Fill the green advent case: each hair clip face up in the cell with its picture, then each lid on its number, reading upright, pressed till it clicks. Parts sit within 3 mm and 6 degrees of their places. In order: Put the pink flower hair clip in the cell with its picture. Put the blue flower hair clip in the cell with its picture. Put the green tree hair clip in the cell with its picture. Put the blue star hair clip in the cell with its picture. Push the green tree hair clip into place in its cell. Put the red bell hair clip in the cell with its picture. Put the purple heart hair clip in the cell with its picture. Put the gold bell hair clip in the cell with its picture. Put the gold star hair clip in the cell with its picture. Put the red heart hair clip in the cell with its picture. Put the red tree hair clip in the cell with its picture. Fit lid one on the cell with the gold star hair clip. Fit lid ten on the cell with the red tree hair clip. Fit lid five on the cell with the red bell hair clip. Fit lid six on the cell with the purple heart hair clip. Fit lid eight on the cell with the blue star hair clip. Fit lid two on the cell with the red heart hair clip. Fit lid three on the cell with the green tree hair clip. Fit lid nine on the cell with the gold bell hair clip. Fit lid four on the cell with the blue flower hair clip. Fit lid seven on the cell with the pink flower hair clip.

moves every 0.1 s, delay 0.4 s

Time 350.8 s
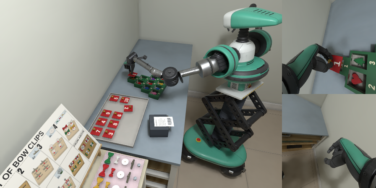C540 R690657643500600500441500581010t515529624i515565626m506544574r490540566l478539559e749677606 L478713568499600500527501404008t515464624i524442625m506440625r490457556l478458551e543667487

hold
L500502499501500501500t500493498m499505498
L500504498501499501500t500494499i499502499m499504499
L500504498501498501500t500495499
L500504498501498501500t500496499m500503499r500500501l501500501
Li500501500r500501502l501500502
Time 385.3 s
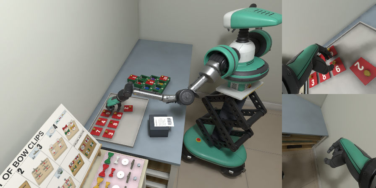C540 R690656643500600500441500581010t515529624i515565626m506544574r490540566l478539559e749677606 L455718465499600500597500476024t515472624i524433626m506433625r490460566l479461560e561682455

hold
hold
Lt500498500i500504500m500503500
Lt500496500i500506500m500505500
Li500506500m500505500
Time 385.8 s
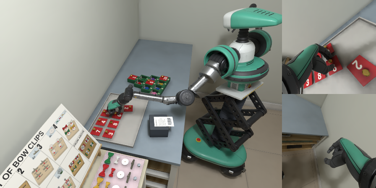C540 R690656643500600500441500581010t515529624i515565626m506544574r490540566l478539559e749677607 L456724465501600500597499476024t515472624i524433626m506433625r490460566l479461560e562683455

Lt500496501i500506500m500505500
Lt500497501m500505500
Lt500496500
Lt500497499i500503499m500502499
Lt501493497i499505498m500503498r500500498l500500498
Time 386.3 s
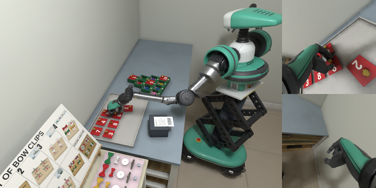C540 R690656643500600500441500581010t515529624i515565626m506544574r490540566l478539559e749677607 L455724465501600500597499476016t515469624i524439626m506438625r490460566l479461560e562683455

Lt501491497i499505498m500504498r500500497
Lt501492498m500503499l501500497
Lm499503499r500500497
Li499504499m499504499r500500497l501500498
Ll500500498
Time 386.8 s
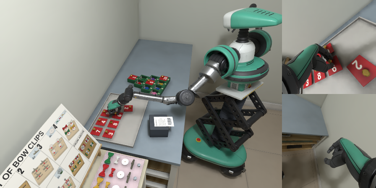C540 R690656643500600500441500581010t515529624i515565626m506544574r490540566l478539559e749677607 L455724465501600500597499476010t515467625i524443625m507441625r490460566l479461559e562683455

Lt500492498r500500497l500500498
L500498500t500493498l500500498
L500495500m500503499r500499498l500499498
L500487500t501494499m500502499
L501480500i499503499l500499499
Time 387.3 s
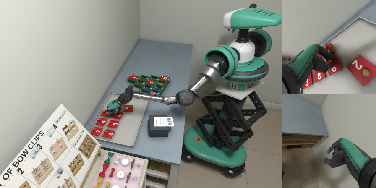C540 R690656643500600500441500581010t515529624i515565626m506544574r490540566l478539559e749677607 L455724465501600500597499476009t515466624i524443626m506442625r490460561l479461556e562683455

L502473501t501495498r500499500
L504470506t500495498i500503499
L512472519500501500500t500496498r500499501l500500501
L521477533500502500500t500495499
L527485542500503499500t501492498i499504499m500503498
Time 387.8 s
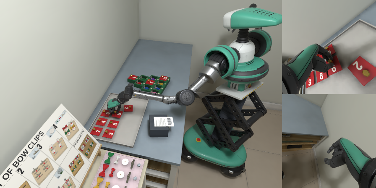C540 R690656643500600500441500581010t515529624i515565626m506544574r490540566l478539559e749677607 L456720465500600500597500476009t515466625i524443626m506442625r490459558l479460553e562682454

L530490546500503499500t501490498i499505499m500504498r499499498l500500499
L531496548500503499500t501489497i499505498m500505498l500499498
L531498548r500499497
L531500548501502500500t501491497
L532500549501503500500t501492498i499504499m500504498l501500499e505506501
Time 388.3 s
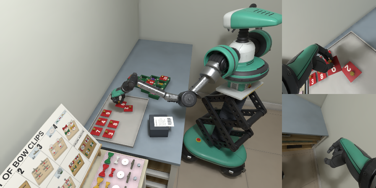C540 R690656643500600500441500581010t515529624i515565626m506544574r490540566l478539559e749677607 L463707477500600500597500474009t515466624i524444625m506442625r490458559l478459554e564684452

L532500549500503499500t501493498
L531500548500503499500
L530500548
L531501548500502499500t501493498i499503499m500503499
L531500548500503499500t501494498r499500501l500500501
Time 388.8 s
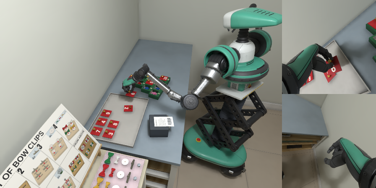C540 R690656643500600500441500581010t515529624i515565626m506544574r490540566l478539559e749677607 L479706502499600500595501470008t515466624i524444625m506442625r490457556l478458552e569690453

L531500548500503500500
L530499547501503500500
L530500547501503500500t502493498
L531501547t502492498i499504498m500504498
L531502548500502499500t502491498r500500499
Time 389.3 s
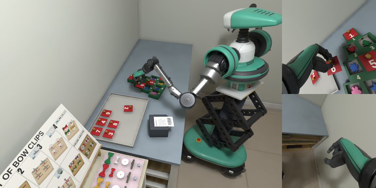C540 R690656643500600500441500581010t515529624i515565626m506544574r490540566l478539559e749677606 L495706527500600499594500466008t515466624i524444626m506442625r490457556l478458551e566690457

L529505546500503499500l500500499
L527508542t501490497i498505498m500505498
L520515530501502500500
L511520518
L505519507
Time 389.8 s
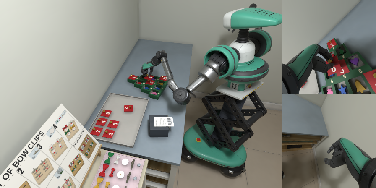C540 R690656643500600500441500581010t515529624i515565626m506544574r490540566l478539559e749677606 L511706552500600499593500462008t515466624i524444625m506442625r489457557l478458552e559690468

L502514501t501493498i499504499m499503499
hold
hold
hold
L499503500t501495499r500500501l501500501
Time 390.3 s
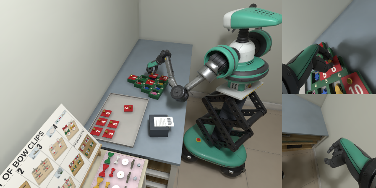C540 R690656643500600500441500581010t515529624i515565626m506544574r490540566l478539559e749677606 L520714566500600499592500460008t515466624i523444625m507442625r490457556l478458551e560694477

L499505500499499501500t501496499i500503499m500503499
L500507500499498501500m500502499r500501502l501501502
L500506500499498501500t501496499r500501502
L500505500t500496499r500501502l500501502
L500502500500499501500
